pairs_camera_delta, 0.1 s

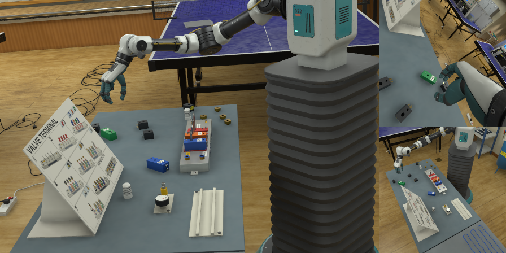R -289 -109 2148, 8 93 35, -80 27 -54, 40, tips 15 19 124, 24 74 126, 6 74 125, -10 41 66, -21 39 60. Base. Camera 795, -9 -93 -36

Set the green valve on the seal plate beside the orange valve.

position x=-2 y=+3 z=-3 rotation rx=+0.2 ry=+0.0 rz=-0.1 grip=+1 thumb thumb_x=+0 thumb_y=+0 thumb_z=+0 index index_x=+0 index_y=+1 index_z=+0 middle middle_x=+0 middle_y=+0 middle_z=+0 ring ring_x=+0 ring_y=+0 ring_z=-1 little little_x=+1 little_y=+0 little_z=-1 | base forward=+34 left=+11 turn_left=+0.1
